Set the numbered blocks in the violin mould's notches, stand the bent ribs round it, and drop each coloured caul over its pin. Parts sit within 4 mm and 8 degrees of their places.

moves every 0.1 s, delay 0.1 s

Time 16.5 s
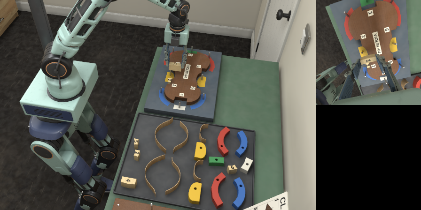C548 R520755545499600499598501480054e463637497

R528500553
R528500554
R527503553
R526506550
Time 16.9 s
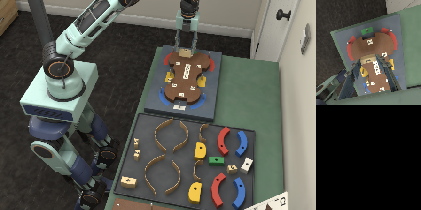C548 R532756568499600499598501480054e474651512

R521511538
R515515526
R507513512
R502508503
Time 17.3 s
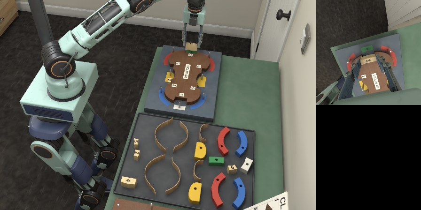C548 R538761580499600499598501480054e478663521

hold
R501501499
hold
hold
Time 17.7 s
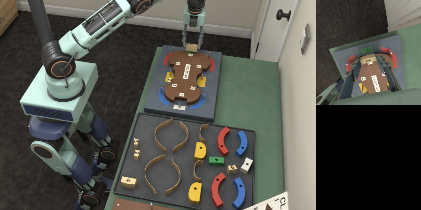C548 R538763580500600499598500480054e479664522

hold
R500502500
R500505500
R500506500
R500505500
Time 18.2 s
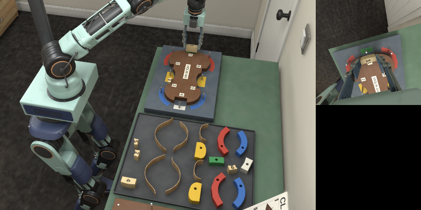C548 R538764580500600499598500480054e479665522

R500505499
R500505499
R500507499
R500506499
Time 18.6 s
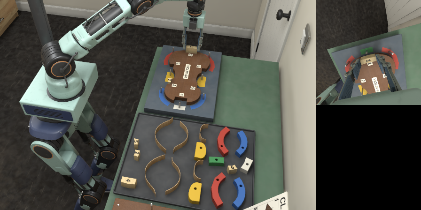C548 R538766580500600499598500480054e479665522

R500504498
R500505498
R501505499
R501505499
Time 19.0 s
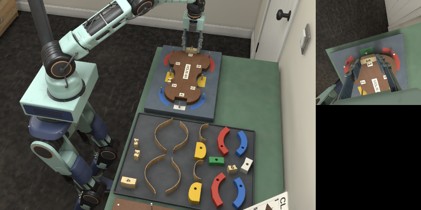C548 R538768580500600500598500480054e480666522

R501504499
R501503499500500500510
R501502499500500500508
hold
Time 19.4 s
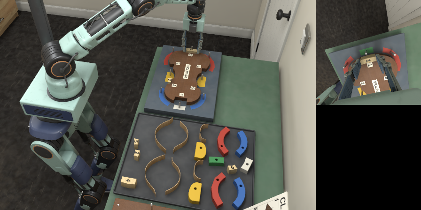C548 R538770579499600500598501480058e480666522

R499500501
hold
hold
hold
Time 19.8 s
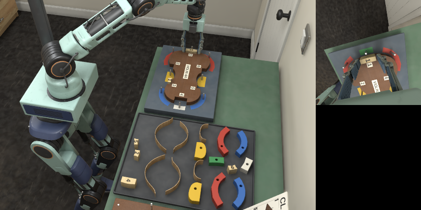C548 R538770579499600500598500480062e480666522

R500492500
R498484496500500500472
R490480477
R482482457
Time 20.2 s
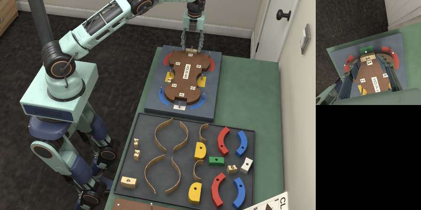C548 R537765578500600500598500480060e479664521

R477487444
R475494441
R474499441
R474500441
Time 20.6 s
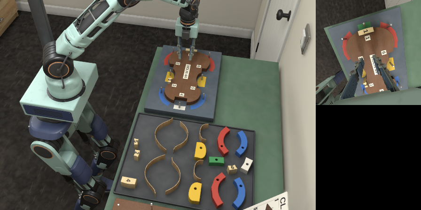C548 R527761554500600500598500480034e472646505

R475500441e479476466
R475501442
R475501441
R475500441
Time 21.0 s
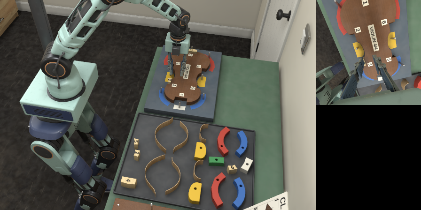C548 R515761525500600501598500480034e459633487

R475500441
R475500442
R475500442499499501500
R474500440
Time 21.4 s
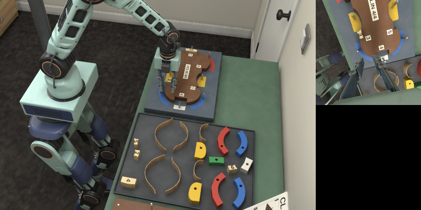C548 R504761499500600501598500481034e447626478

R475500441
R475500441
R475500442
R474500441
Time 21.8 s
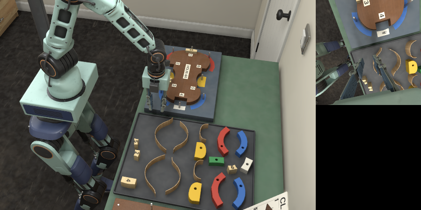C548 R494760476500600501598500481034e438623473

R474500440
R475501442
R476505443
R478509447
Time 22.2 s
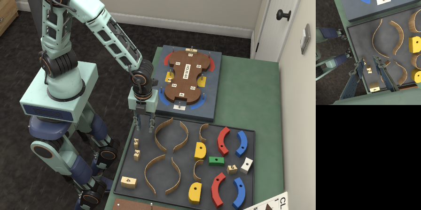C548 R483761450500600501598500481034e430622467

R482515457
R488518472
R495515487
R499509496
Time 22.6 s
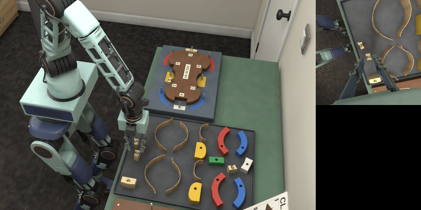C548 R476768434500600501598500481034e430625457

R500504500
hold
hold
R501504500
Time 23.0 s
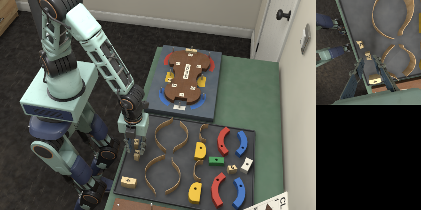C548 R476769434500600500598500481034e432626455

R500509500
R500513500
R500514500
R500511500500499500500
